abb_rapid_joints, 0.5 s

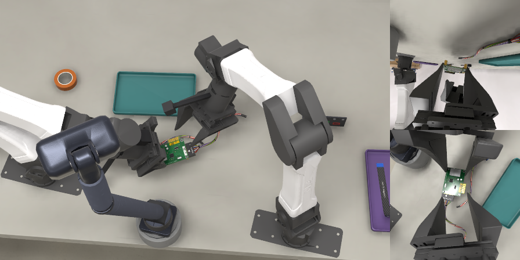R joints 45 9 109 63 65 82, 192 -12 95, -31 30 -90, 61 79 5, 52. L joints 82 -32 157 6 110 11, 145 42 52, 43 -66 -61, 86 50 7, 49. Camera -443 -225 1396, 44 13 -89, 25 -97 -2
T_ROB_R: MoveAbsJ [44.7,8.6,109.2,62.7,64.7,81.9], vmax, fine, tool0;
T_ROB_R: g_MoveTo 52.0;
T_ROB_L: MoveAbsJ [82.2,-32.1,156.8,5.9,109.7,11.0], vmax, fine, tool0;
T_ROB_L: g_MoveTo 48.9;

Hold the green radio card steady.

T_ROB_R: MoveAbsJ [44.7,8.6,109.2,62.7,64.7,81.8], vmax, fine, tool0;
T_ROB_L: MoveAbsJ [95.1,-21.3,149.3,17.9,129.7,38.8], vmax, fine, tool0;
T_ROB_L: g_MoveTo 38.9;
